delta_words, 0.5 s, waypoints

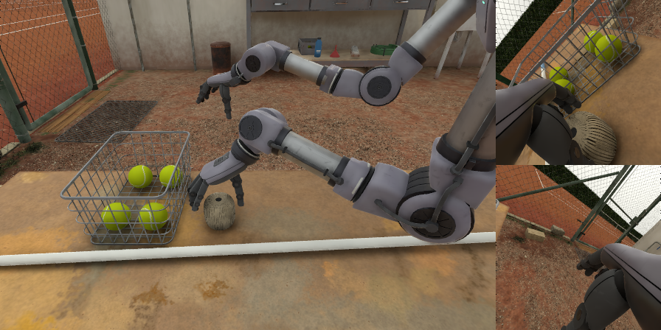R -112 341 871, -24 96 13, -80 -27 54, 96, tips 15 -12 123, 26 105 124, 5 106 125, -16 106 122, -40 102 103. L -76 446 534, -4 99 -11, 100 4 -2, 89, tips 14 5 124, 25 -98 125, 5 -99 125, -15 -98 122, -38 -95 107. Base. Camera 1009, -1 54 84, 100 1 0

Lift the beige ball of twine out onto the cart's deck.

R right 0 L right 3 up 52 near 2 tipaway 12 cw 2 tipleft 16 open 7t500504500i500495500m500494500r500494500l499496498 B500500500
